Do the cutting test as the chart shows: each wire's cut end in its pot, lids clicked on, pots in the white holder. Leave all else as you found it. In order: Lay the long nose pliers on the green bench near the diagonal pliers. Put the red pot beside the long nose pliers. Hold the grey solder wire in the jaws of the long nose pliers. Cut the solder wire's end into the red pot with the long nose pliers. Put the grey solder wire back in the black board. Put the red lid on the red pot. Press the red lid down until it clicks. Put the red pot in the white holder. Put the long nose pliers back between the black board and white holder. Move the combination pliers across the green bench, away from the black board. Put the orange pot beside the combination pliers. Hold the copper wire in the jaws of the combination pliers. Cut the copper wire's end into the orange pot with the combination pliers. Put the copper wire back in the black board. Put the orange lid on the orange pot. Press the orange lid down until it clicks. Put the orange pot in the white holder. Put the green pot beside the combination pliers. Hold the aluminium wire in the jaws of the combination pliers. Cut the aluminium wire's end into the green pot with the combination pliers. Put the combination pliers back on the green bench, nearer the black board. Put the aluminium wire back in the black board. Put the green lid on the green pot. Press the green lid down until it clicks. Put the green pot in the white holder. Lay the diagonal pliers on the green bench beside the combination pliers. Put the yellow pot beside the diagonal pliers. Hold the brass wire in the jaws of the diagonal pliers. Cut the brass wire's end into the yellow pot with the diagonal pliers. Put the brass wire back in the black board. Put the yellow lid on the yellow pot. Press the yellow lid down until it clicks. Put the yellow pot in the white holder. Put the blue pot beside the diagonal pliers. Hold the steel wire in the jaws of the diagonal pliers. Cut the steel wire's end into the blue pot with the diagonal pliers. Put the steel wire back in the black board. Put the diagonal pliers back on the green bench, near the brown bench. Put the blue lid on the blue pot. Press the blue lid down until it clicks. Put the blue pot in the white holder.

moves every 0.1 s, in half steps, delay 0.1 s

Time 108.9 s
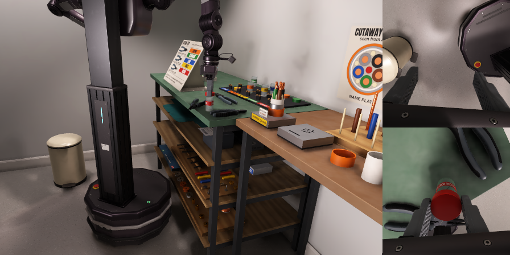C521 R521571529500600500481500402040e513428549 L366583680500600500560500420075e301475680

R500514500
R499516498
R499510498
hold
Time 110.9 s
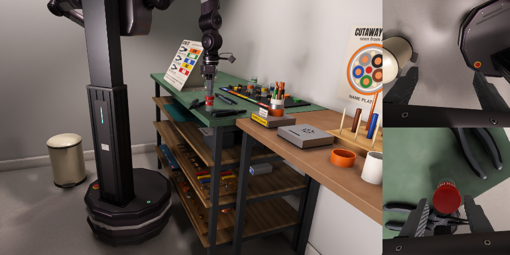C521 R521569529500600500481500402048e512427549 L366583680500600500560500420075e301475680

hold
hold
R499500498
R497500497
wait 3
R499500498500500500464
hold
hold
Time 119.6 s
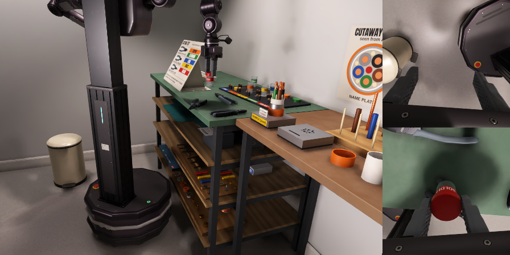C521 R523553559500600500552500414040e512410575 L366583680500600500560500420075e301475680

R501496547500464500500
R502498548502464499500e495494507
R504498547502464499500e497494505
R502496548500464500500
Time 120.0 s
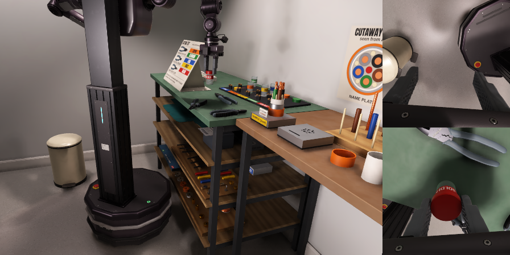C521 R524553570500600500574500432040e511409578 L366583680500600500560500420075e301475680

R502496548500464500500
R504498547500464500500
R501498547500464500500e499500493
R501496547500464500500e497504469
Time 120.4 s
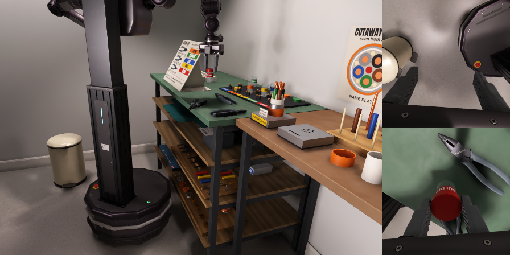C521 R525552581500600500589500455040e511408581 L366583680500600500560500420075e301475680

R502496546502464499500e499510459
R504496544502464499500e503516458
R504498541500464500500e509522458
R503498537500464500500e512526458
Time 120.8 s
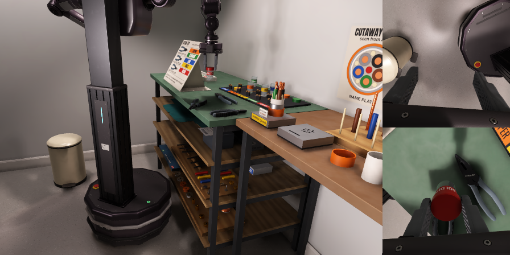C521 R525552592500600500598500482040e511410573 L366583680500600500560500420075e301475680

R502498530500464500500e510528460
R500498521500466500500e510522475
R499498511500478500500e506510492
hold
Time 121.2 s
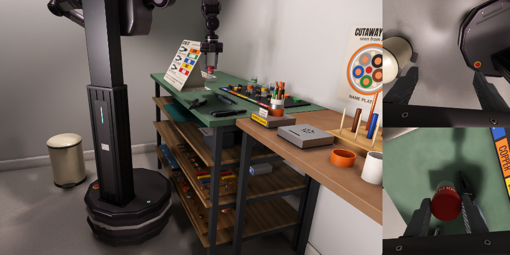C521 R526551599500600500600500510040e513415566 L366583680500600500560500420075e301475680

hold
hold
B500501500
B499503500
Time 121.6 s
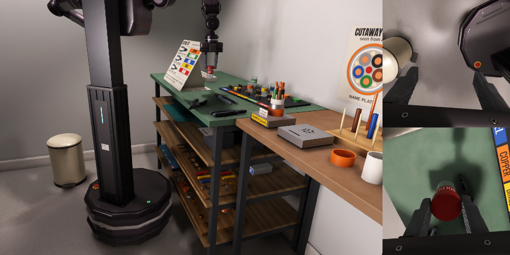C521 R526551600500600500599500513040e513416565 L366583680500600500560500420075e301475680

B498503501
hold
hold
hold
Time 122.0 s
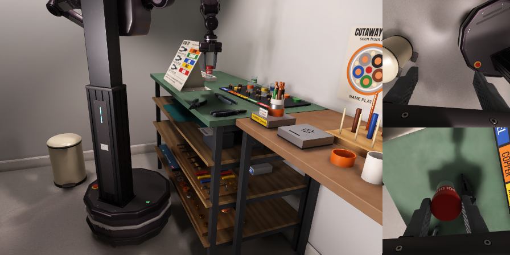C521 R524551600500600500599500513040e512416566 L364583680500600500560500420075e300475679

hold
hold
hold
hold
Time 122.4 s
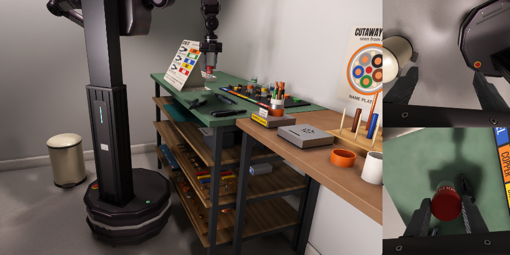C521 R525551600500600500599500513040e512416566 L365583680500600500560500420075e300475679

R485498468500508500500
R476498441500516500500
R480498449502514499500
R485498468500508500500e483496483
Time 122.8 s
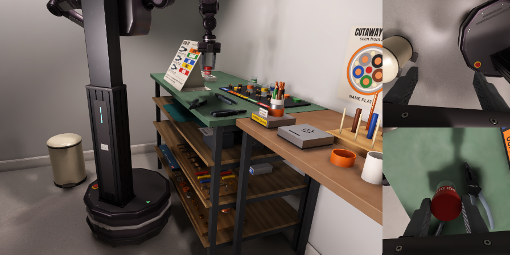C521 R522551592500600500600500505040e509413564 L365583680500600500560500420075e300475679

R495496475499506498500e482510460
R499496477499504498500e471536417
R493500480500504500500e463568387
R489502481e461578396
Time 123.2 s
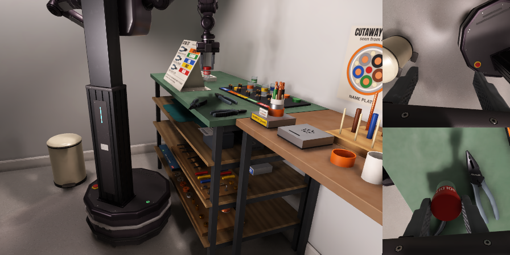C521 R521551587501600500600499501040e503416553 L365583680500600500560500420075e300475680

R490500479498504501500e462570419
R491498481498504501500e461566433
R491498484500504500500e461558446
R493500482500504500500e462552456
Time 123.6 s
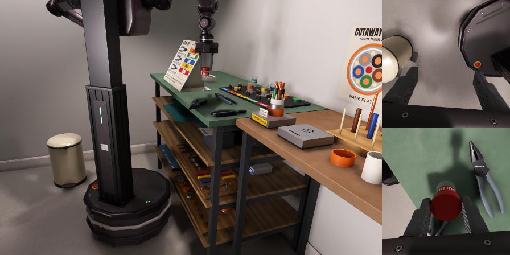C521 R518551583500600500600500499040e494432534 L365583680500600500560500420075e300475679

R494500481500504500500e468536472
R505500478500506500500e483496496
R513498473500508500500e505442530
R519498473500508500500e525402566
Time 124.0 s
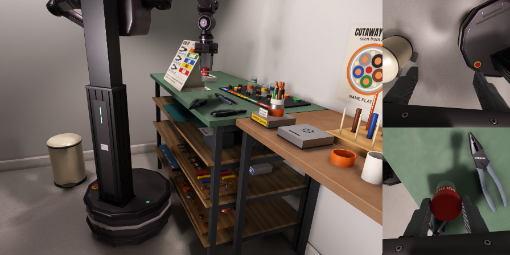C521 R519551579500600500600500494040e487438528 L365583679500600500560500420075e300475680

R520498475500508500500e538392594
R535498486500512500500e547424589
R566498509502516499500e552480551
R593500525502518499500
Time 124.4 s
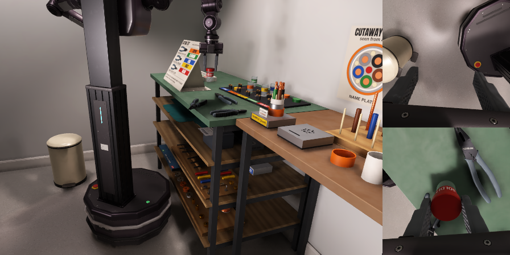C521 R526551575500600499599500486040e495418545 L365583680500600500560500420075e300475680

R601500529500520500500
R600500533500522500500
R595500540500522500500
R580498553499520498500
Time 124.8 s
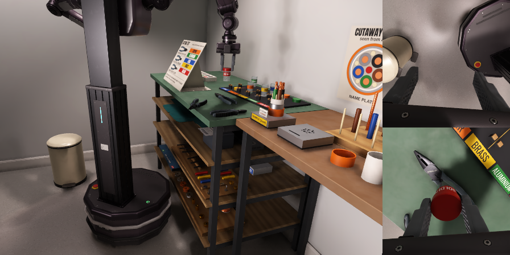C521 R548551583499600500596501471040e508424549 L365583679500600500560500420075e300475680

R554498575500520497500
R524498593502520499500
R498496599500520500500
R482496602499520498500
